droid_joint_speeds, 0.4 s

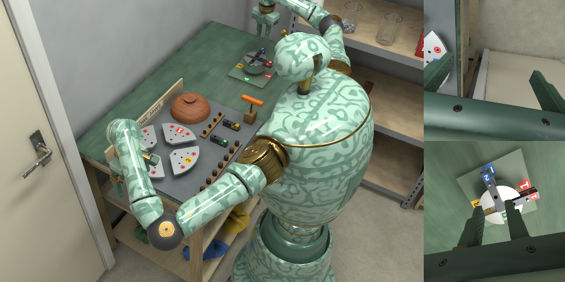R joints 100 69 -73 80 136 -133 -25, 511 -499 179, 1 0 -100, -100 9 -1, 31. L joints 63 75 -32 113 150 -148 94, 422 420 169, -1 0 -100, -1 100 0, 110. Torso joints 249. Base. Camera -203 908 1178, 38 -56 -74, -81 -59 2

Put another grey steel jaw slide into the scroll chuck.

[0.25, 0.02, -0.25, 0.78, 0.27, 0.06, 1.41, 0.70, 0.00, 0.00, 0.00, 0.00, 0.00, 0.00, 0.00, 0.00, 0.000, 0.000, 0.000, 0.000]
